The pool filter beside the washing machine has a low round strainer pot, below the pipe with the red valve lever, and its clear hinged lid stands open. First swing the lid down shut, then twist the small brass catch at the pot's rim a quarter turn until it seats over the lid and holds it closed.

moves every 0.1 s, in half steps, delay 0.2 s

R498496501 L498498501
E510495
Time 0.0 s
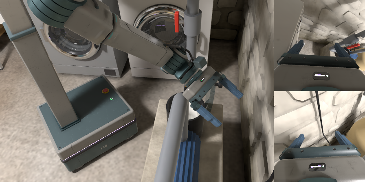C545 R546645365567547443432508427110e448554379 L522640600574553458478460411110e402612581

E536484
E569469
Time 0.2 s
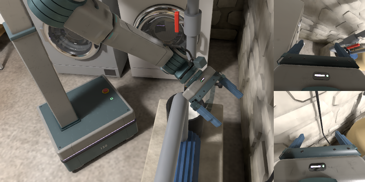C545 R546645365567547443432508427110e448554379 L522640600574553458478460411110e402612581

E597456
E608451
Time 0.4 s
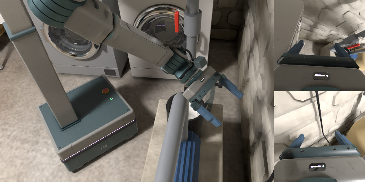C545 R546645365567547443432508427110e448554379 L522640600574553458478460411110e402612581

E598456
R496496501 L496496501 E568469
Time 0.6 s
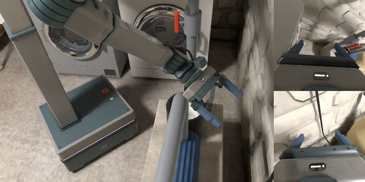C545 R546645365567547443432508427110e448554379 L522640600574553458478460411110e402612581

hold
hold
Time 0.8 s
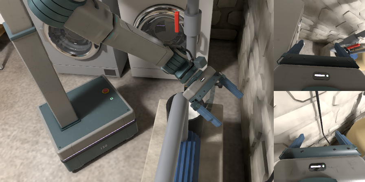C545 R546645365567547443432508427110e448554379 L522640600574553458478460411110e402612581

hold
hold
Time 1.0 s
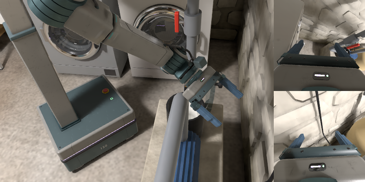C545 R546645365567547443432508427110e448554379 L522640600574553458478460411110e402612581

hold
hold
R506494515503496506500
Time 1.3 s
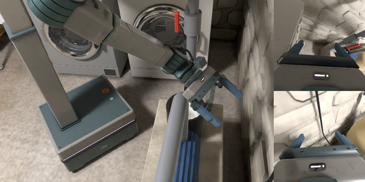C545 R546645365567547443432508427110e448554379 L522640600574553458478460411110e402612581

R514494534506492515500
R524496557512488523500
R526500573515484530500
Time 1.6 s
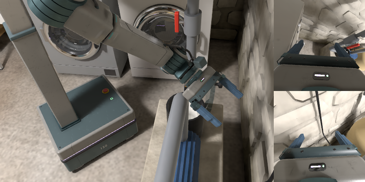C545 R546645365567548443432508427110e448553379 L522640600574553458478460411110e402612581

R525504583516482534500
R517512588518480536500
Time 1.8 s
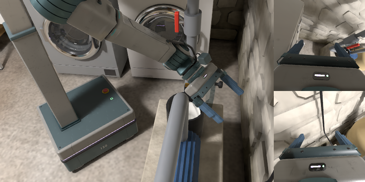C545 R548645369566553446434506425110e451551379 L522640600574553458478460411110e402612581

R510524592518478534500
R506534595520478534500
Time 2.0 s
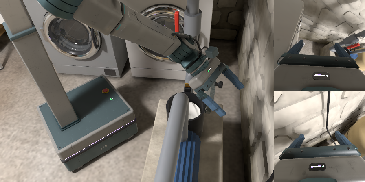C545 R550645374564559451437504423110e454549379 L522640600574553458478460411110e402612581

R507540601521476532500
R508542608521476532500
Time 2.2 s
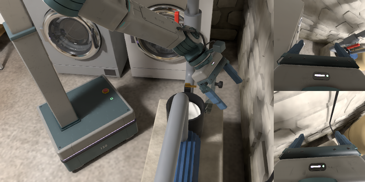C545 R552647383559570459442501419110e456549380 L522640600574553458478460411110e402612581

R512540610519474532500
R516536612517474532500
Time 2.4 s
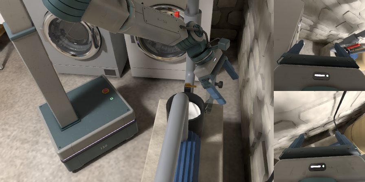C545 R553651391554577467447500415110e455554381 L522640600574553458478460411110e401612581

R520532611515470532500
R521530607511470529500
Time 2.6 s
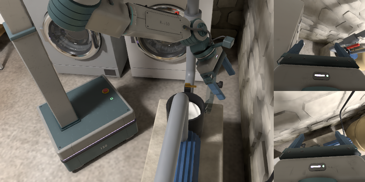C545 R554654399548584474453501412110e454562384 L522640600574553458478461411110e401612581

R516530594507470525500
R512528578506476519500
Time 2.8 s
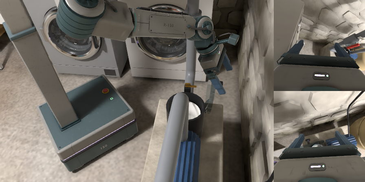C545 R555657409542589482460500409110e455570389 L522640600574553458478460411110e401612581

R506522555503482512500
R502514536503488506500
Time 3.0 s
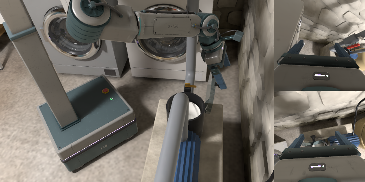C545 R557660417536592488468500405110e457578395 L522640600574553458478460411110e402612581

hold
hold
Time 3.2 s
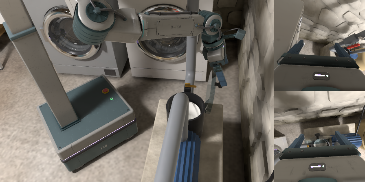C545 R558662421533594490472500404110e458582400 L522640600574553458478460411110e401612581

hold
hold
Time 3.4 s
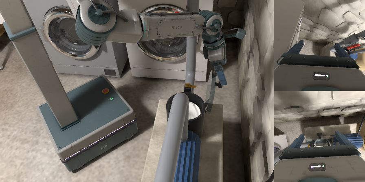C545 R558664424532594492476500403110e458584401 L522640600574553458478460411110e401612581

hold
hold
R496494500
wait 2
